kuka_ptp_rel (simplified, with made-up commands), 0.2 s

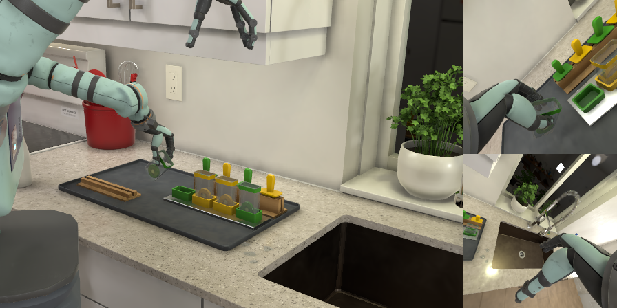R joints 138 45 -92 100 -106 93 -125, 405 14 463, 0 0 -100, 100 0 0, 81, tips 13 -10 103, 18 89 104, 3 90 105. L joints -8 85 -9 112 61 -68 93, 380 517 98, 2 -3 -100, -79 -62 0, 21, tips 13 -20 105, 18 -53 106, 3 -54 105. Torso joints 381. Base. Camera 174 -921 563, 25 92 -29, 97 -26 2

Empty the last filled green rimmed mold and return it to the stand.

L: PTP_REL {A1 6.66, A2 -2.01, A3 -6.32, A4 -0.22, A5 -0.52, A6 -10.51, A7 1.37}
L: GRIP(6.4)
